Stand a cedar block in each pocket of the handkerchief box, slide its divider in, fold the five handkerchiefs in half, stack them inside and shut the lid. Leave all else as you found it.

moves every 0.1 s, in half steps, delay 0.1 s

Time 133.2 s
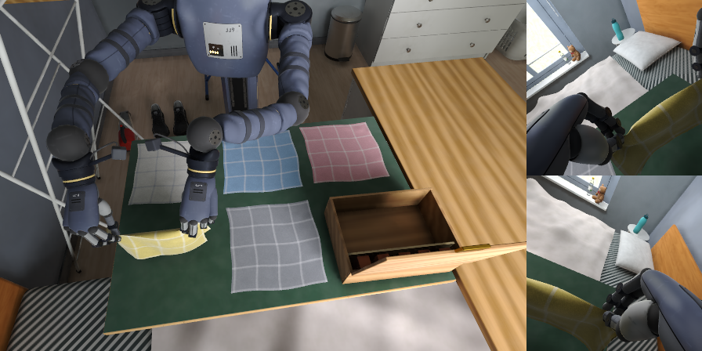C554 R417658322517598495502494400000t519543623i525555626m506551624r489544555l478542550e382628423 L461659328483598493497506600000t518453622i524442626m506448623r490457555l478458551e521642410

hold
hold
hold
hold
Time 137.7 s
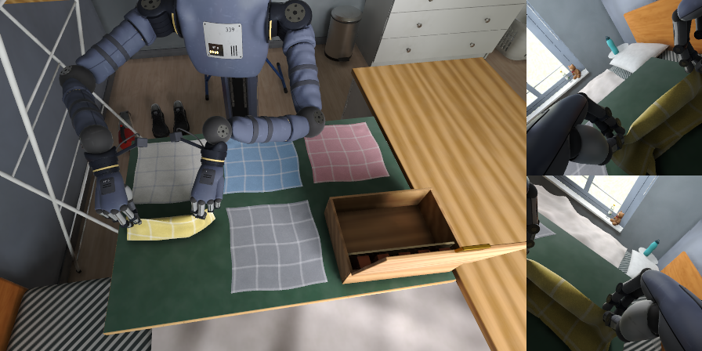C554 R417678341515597482523478405000t518543623i525555626m506551624r489544555l478542550e360644439 L461678347488597479509522597000t518454622i524443626m506448623r490457555l478458551e536663418

R505528474494500498500 L505528474495500502500
R503530473494500500500 L503528473495500502500
R503526473494500500500 L505526474494500500500
R505524474494500498500 L505526474494500500500
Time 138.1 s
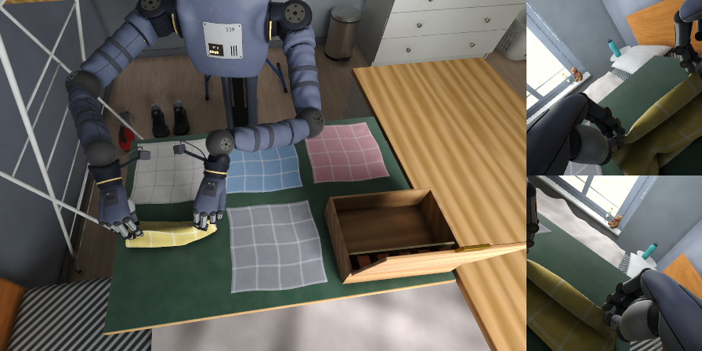C554 R418684335516596478523474406000t518543623i525555626m506551624r489544555l478542550e363648438 L462684341487596475509526596000t518454622i524443626m506448623r490457555l478458551e536665420

R504522476494500498500 L504522476496500501500
R503522480 L503520480496500501500e500500500
R502518484496500499500 L502516484496500501500
R503512486 L503512486
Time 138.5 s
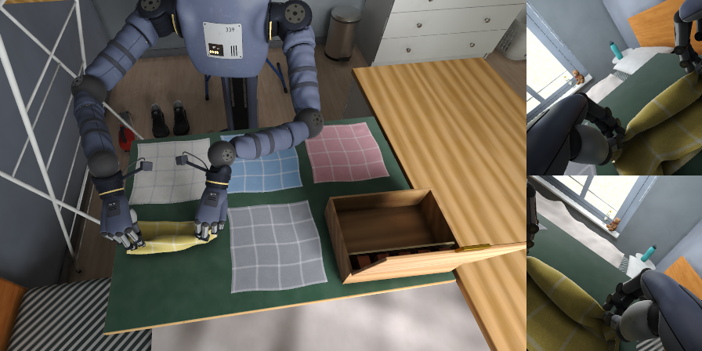C554 R419689330518595475523472407000t518543623i525555626m506551624r489544555l478542550e367650436 L463689337487595472509529595000t518454622i524443626m506448623r490457555l478458551e536666420

R501506492 L501506492497500501500
L501502498
hold
hold
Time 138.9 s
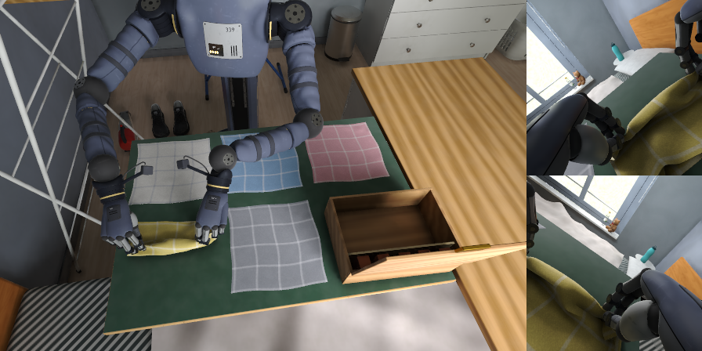C554 R419690328518595474523470407000t518543623i525555626m506551624r489544555l478542550e369651435 L463691335487595471509530595000t518454622i524443626m506448623r490457555l478458551e536666420

R503500492502502501500 L501500492503500499500
R503502484504504501500 L502502482504500499500
R505502474506504502500 L502502475506500500500
R504504472506504502500 L506502472506500500500
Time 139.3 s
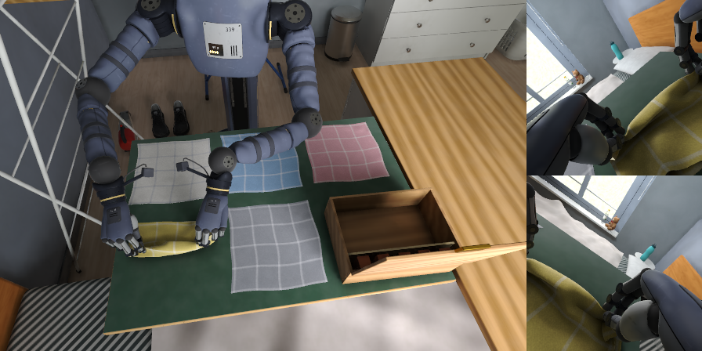C554 R420691326517595476522472406000t518543623i525555626m506551624r489544555l478542550e371650433 L463691333487595473509528595000t518454622i524443626m506448623r490457555l478458551e535665420

R506504472506506502500 L506502472507500498500
R505504474506506502500 L505502474507500498500
R507504475506506500500 L504504476506500500500
R504504476506506502500 L504504476504500499500
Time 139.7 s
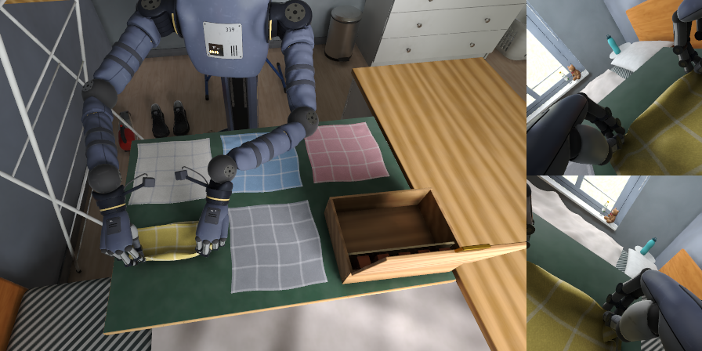C554 R421692320515597480518477404000t518543623i525555626m506551624r489544555l478542550e379648428 L464692327488597478509523597000t518454622i524443626m506448623r490457555l478458551e531662417

R505504479506508502500 L504504478504500499500
R505506480506508502500 L503506480504500499500
R503506484504506501500 L504504482504500499500
R503502486502506501500 L503504486
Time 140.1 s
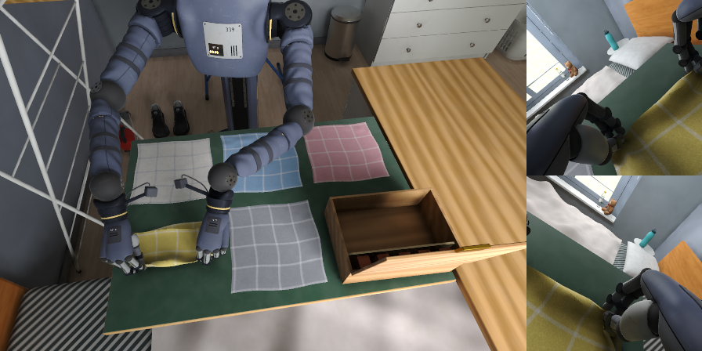C554 R422693316513598483514481403000t519543623i525555626m506551624r489544555l478542550e387646424 L465693323488598482509520598000t518454622i524443626m506448623r490457555l478458551e528659416

hold
R501500498
hold
hold
Ri497491497r500500501l500500501 Li498511496
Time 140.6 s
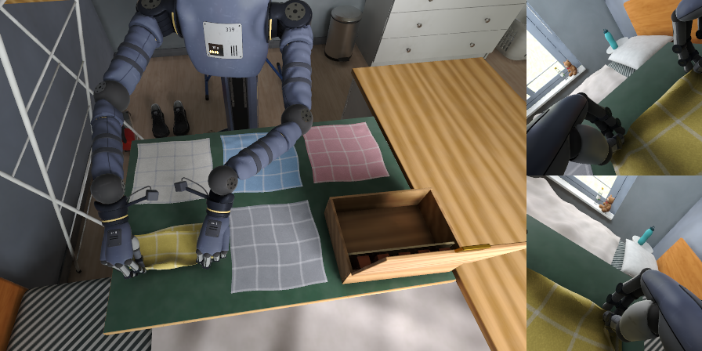C554 R422693315513598483512482402000t519543623i525555626m506551624r489544555l478542550e391645423 L465693321488598482510519598000t518454622i524443626m506448623r490457555l478458551e526658415

Rt498505498i498495498m500499499r500498502 Lt498498498i499507497m500500499r500501502l500501501
Rt497494500i499504499m501508500r501496504l501499503 Lt497509501i500499498m500492501r500501504l501502505
Rt497486501i500509499m501514501r500499506l501498507 L500500500t497517503i500493499m500487502r500502508l500501506
Rt497484502i500510500m501514502r500499505l501498504 Lt497518503i500492500m500486502r500501505l501502507
Rt499489502r500500504 Lt499512502m500492501
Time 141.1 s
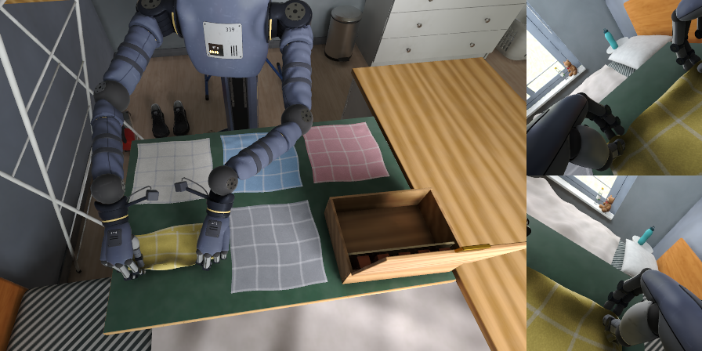C554 R422693315513598483512482402010t516535623i524561625m506561624r490541561l478540555e391645423 L465693321488598482510519598010t516464624i524439625m506439625r490459561l478460556e526658415

Rm500502501r500500502l500500502 Lt500505500m500498500r500500502
Rt500499500r500500502 Lt500501500l500500501
Rr500500502 Lr500500502l500500501
Rr500500502l501500501 Lr500500502
